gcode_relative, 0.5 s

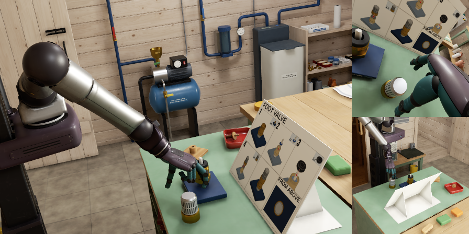R 380 -267 129, 0 0 -100, 88 -47 0, 96, tips 15 -12 123, 23 105 124, 6 99 126, -10 40 67, -21 39 60. Camera -14 -1262 805, 33 86 -39, 91 -40 -12

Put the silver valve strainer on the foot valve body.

G91 G1 X1.2 Y0.3 Z-14.5 A0.0 B0.0 C0.0 S80.0
M100 (thumb) 0.2 11.5 0.7
M100 (index) -0.1 -10.9 1.0
M100 (middle) 0.4 -10.2 0.3
